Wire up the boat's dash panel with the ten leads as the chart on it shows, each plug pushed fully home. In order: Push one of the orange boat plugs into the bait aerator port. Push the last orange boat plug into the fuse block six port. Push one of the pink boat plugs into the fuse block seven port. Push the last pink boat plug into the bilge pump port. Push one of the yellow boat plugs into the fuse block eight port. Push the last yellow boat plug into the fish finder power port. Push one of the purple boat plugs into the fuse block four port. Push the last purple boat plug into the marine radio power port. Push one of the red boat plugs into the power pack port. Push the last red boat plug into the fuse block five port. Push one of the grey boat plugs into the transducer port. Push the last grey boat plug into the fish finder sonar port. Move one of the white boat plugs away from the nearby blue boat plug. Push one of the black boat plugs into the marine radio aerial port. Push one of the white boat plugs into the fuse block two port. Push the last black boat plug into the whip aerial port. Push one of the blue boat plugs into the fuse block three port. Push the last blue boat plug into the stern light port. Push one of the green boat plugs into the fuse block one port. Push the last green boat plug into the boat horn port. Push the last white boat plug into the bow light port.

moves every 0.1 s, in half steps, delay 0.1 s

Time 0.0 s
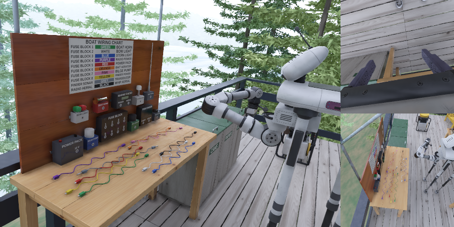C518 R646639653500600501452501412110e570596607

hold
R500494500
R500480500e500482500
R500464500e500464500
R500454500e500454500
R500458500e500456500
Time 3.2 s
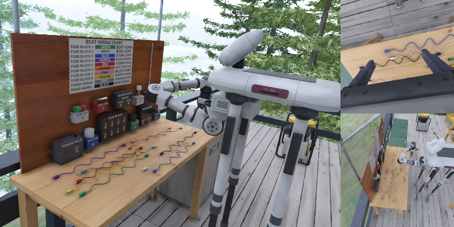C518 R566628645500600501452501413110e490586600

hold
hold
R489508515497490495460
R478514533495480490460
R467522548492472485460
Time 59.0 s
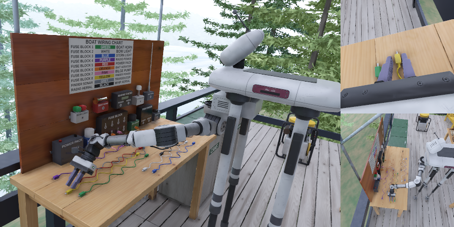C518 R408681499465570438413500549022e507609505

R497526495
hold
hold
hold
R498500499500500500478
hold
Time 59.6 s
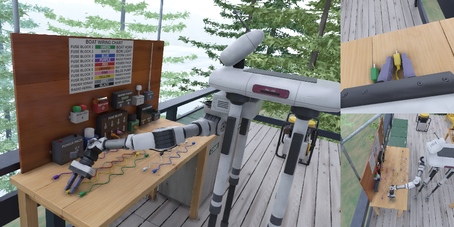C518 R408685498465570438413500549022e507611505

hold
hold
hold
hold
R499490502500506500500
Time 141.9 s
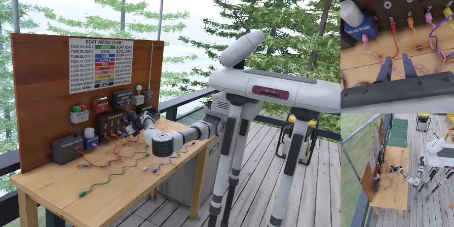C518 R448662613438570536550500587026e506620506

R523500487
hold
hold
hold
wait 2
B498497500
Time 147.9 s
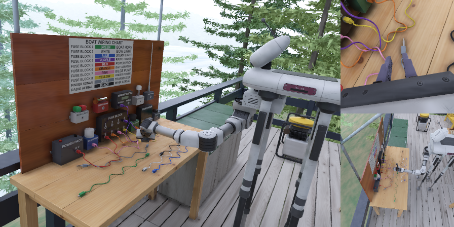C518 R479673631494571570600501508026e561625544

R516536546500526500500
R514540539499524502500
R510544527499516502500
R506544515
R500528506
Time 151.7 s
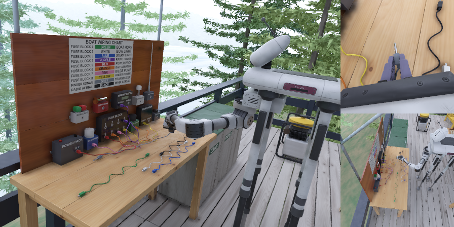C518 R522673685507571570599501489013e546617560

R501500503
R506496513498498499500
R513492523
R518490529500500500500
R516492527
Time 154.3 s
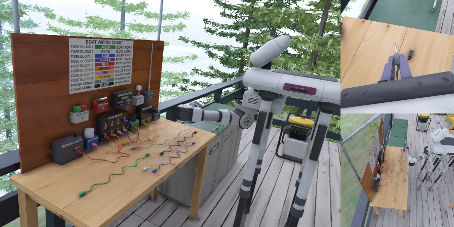C518 R560661716501571571600501498013e532607589

R509496510500498500500
hold
R500500500
hold
hold
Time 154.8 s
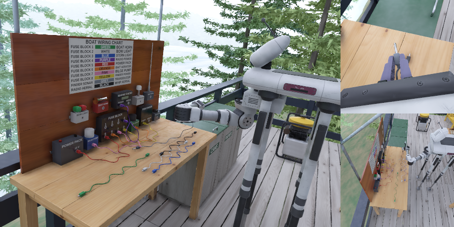C518 R563660719499571571600501500013e531608594

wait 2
R501500503
R512500515500494500500
R526500530500488500500
R537498540499486502500
R542498546499486502500
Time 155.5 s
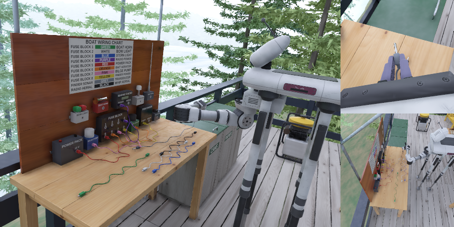C518 R566660723496571571600501505013e530610599

R543498546500486500500
R543498546500486500500
R543498546500486500500
R543496546500484500500
R542496544502484501500
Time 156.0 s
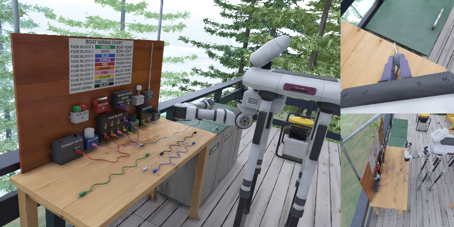C518 R577660735487571569598501518013e530614621

R537498540502486501500e518496578
R523500525e512496546
hold
R502498501500500500500
hold
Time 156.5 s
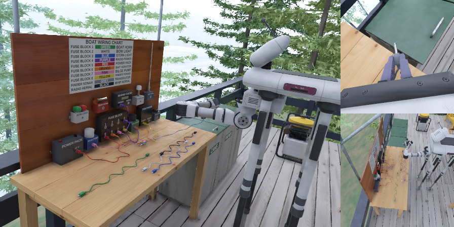C518 R583659742481571568597501525013e533615636

hold
hold
hold
R504520506
R509538510
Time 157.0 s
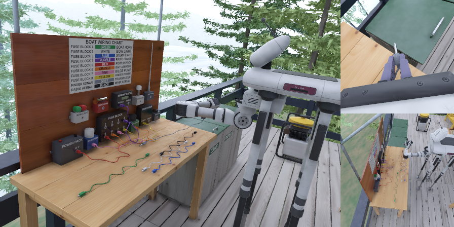C518 R584659742481571568597501525013e533614636

R516548514
R518544517
R521540520
R521534520
R521528520
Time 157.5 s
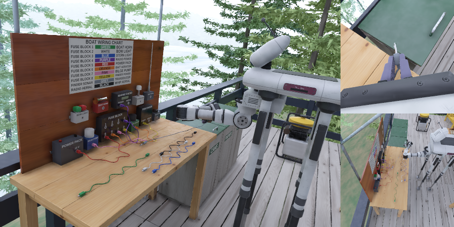C518 R588670746481571568597501525013e536621642

R518522517
R511512510
hold
hold
hold
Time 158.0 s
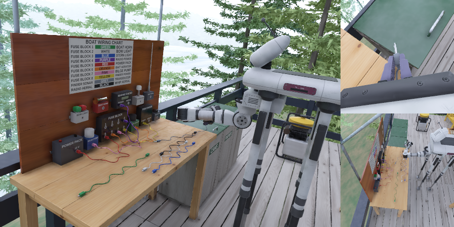C518 R591674749481571568597501525013e538625646

hold
R484484499500490500500
R465468499500480500500
R441456499500476500500e492470491
R423456502500476500500
R408466503500476500500
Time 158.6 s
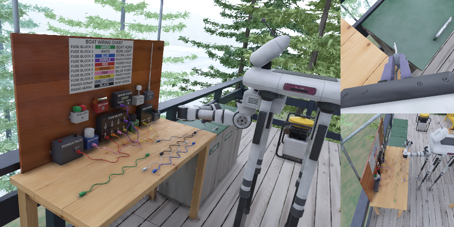C518 R584669749474571566593501536013e537622646

R401482500499476502500
R396492503501476503500
R396500503502476501500
R396506501500476500500
R396506501500474500500
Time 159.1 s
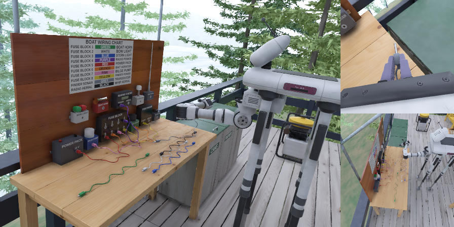C518 R559664750460570559584501555013e534619639

R398506501500474500500e497498491
R398506503502476501500e497496491
R398508503502476501500
R399510506500476500500
R403516514500476500500
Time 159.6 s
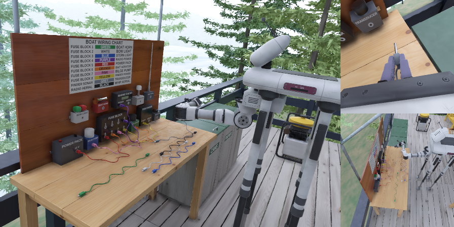C518 R532666750448570549569501572013e534620636

R407520519499476502500
R416526522501476503500
R432528526502478501500
R452524524502486501500
R468516519
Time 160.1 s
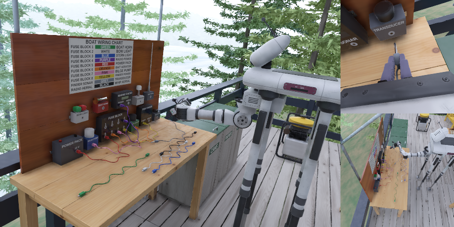C518 R509672754439570537552501585013e536623643

R484508509
hold
hold
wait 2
R492502504498500499500
R485506506
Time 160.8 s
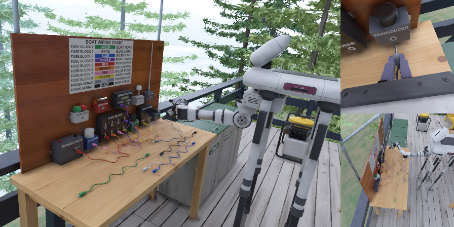C518 R504674757438570536550501586013e538624646

R482504509
R483502507
R482500509
R484500509
hold
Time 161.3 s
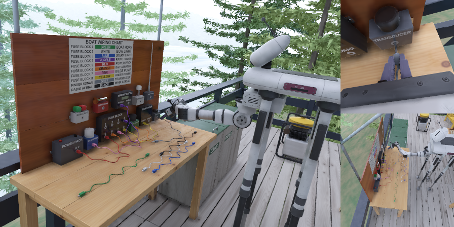C518 R500675759438570535550501586013e539624649

hold
hold
R492500506
R486500510
R484500511
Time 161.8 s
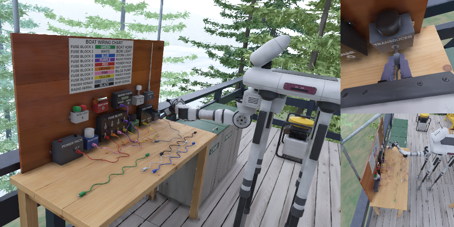C518 R498675760438570535550501586013e539624650

R481502513
R480502514
R478502516
R476504515
R476506515
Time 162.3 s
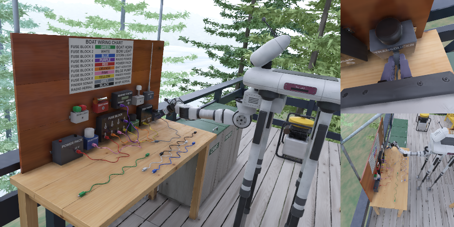C518 R494675762438571534550502587013e541624653

hold
hold
hold
R486504510
R491502508
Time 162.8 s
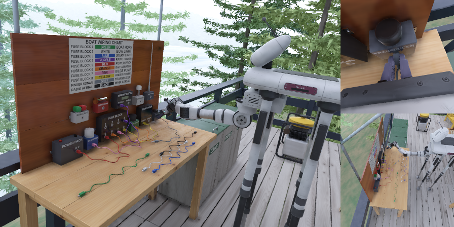C518 R494675762439572534550502587013e542624654

R497500503
R502498501
R502498501
R502498501
hold
hold
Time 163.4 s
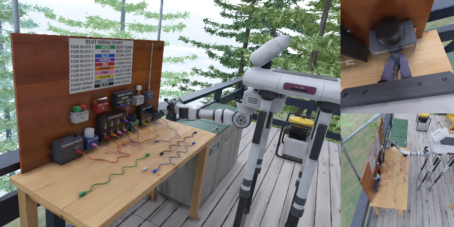C518 R494675762438571535550501586013e541624653

R502498501499500502513
hold
hold
hold
R501500498
hold
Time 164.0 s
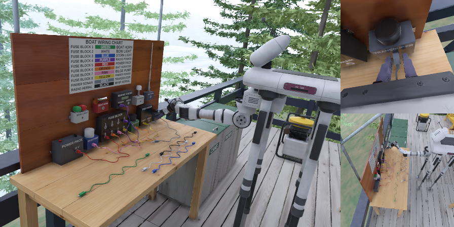C518 R495675762438570535550502586026e541624653

R508492494
R519480487
R532468469500496500500
R543464447500488500500
R545470424500482500500e475478449
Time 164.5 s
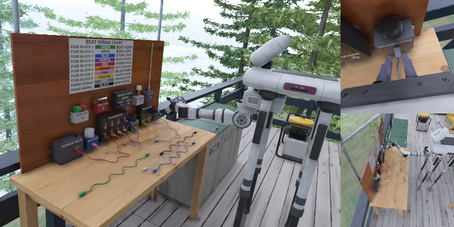C518 R501669756436570533547502588026e538621647

R541480404500480500500e473484436
R533492389499478497500
R530498386499478497500
R526502384500478500500
R524502384500478500500
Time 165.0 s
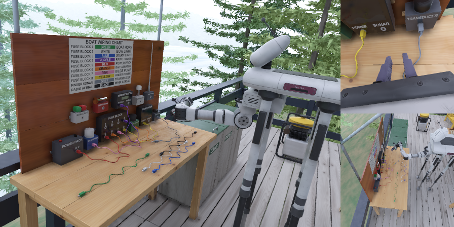C518 R510666732432570523533501595026e533620633

R521504382498478499500
R516506383498478499500e491484427
R508510382498478499500e493470426
R498512381498476499500e496456425
R487516382500476500500e501460422
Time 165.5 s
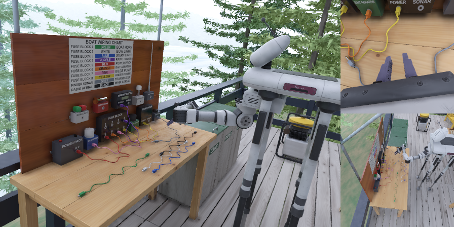C518 R514668702429570510514501599026e530617613

R478518383500478500500e505472415
R476518389498478499500e510496415
R480518398499478497500e513506424
R482514416500478500500e510492444
R486510436500478500500
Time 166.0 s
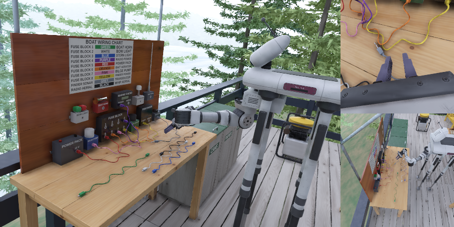C518 R509672674429570496495500600026e532613592

R492506461500484500500e503472491
R497502484500492500500e500474500
R499500496
hold
hold
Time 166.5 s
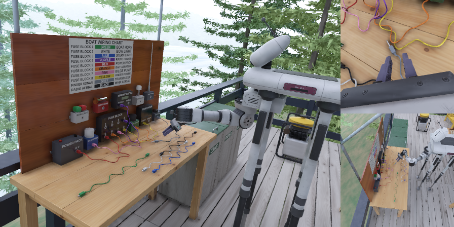C518 R508673667429570490486500599026e533608587

R485506493500488500496
R469512485500476500500
R462518481500466500500e494496525
R465520480500464500500e493488533
R468522483500466500500e494500532
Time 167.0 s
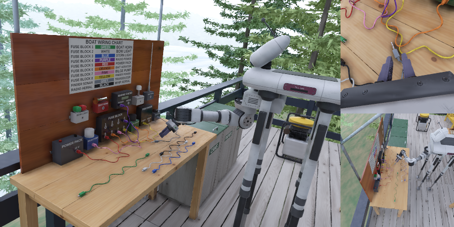C518 R501676663433570475465500594022e532608592

R473530485501472498500e495502528
R482536490500484500500e496494524
R487536494500494500500e497494514
R494524498e499506508
R498510499
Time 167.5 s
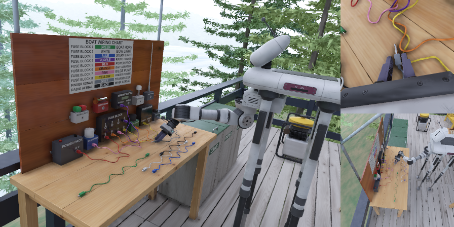C518 R496684661438570466453500588022e531608597

hold
hold
R500504500500500500478
hold
hold
hold
